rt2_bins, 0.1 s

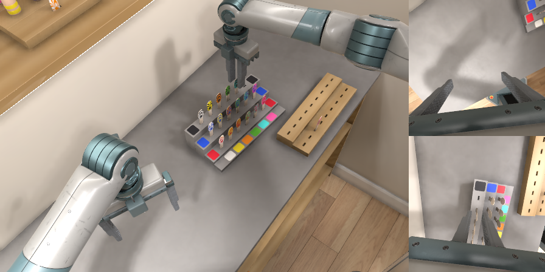R 777 -103 139, 0 0 -100, -96 -29 0, 28. L 471 315 213, 0 0 -100, 0 -100 0, 128. Base. Camera 123 288 952, 53 -21 -82, -47 -88 -8

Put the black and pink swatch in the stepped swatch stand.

0 123 125 134 128 128 128 200 128 128 128 128 128 128 0 128 128 128
